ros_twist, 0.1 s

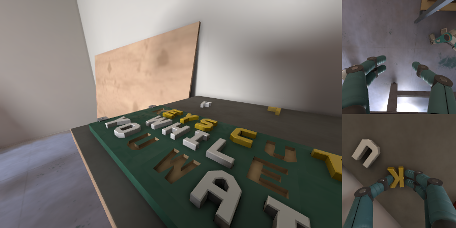R 461 -579 22, -1 -1 -100, -64 77 0, 24, tips 0 -21 145, 12 20 147, -12 20 147. L 251 636 153, 0 0 -100, -43 -90 0, 56, tips 0 37 145, 12 -35 147, -12 -36 146. Base. Camera 183 31 130, 88 32 -34, 34 -94 0

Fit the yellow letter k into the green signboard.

right_twist: {linear: {x: 0.000, y: 0.000, z: 0.000}, angular: {x: 0.00, y: 0.00, z: 0.00}}
right_gripper: {position: 0.004}
right_thumb: {thumb_x: 0.000, thumb_y: 0.023, thumb_z: 0.000}
right_index: {index_x: 0.000, index_y: -0.022, index_z: 0.000}
right_middle: {middle_x: 0.000, middle_y: -0.022, middle_z: 0.000}
left_twist: {linear: {x: 0.000, y: 0.000, z: 0.000}, angular: {x: 0.00, y: 0.00, z: 0.00}}
left_gripper: {position: 0.056}
left_thumb: {thumb_x: 0.000, thumb_y: 0.000, thumb_z: 0.000}
left_index: {index_x: 0.000, index_y: 0.000, index_z: 0.000}
left_middle: {middle_x: 0.000, middle_y: 0.000, middle_z: 0.000}
cmd_vel: {linear: {x: 0.000, y: 0.000}, angular: {z: 0.00}}
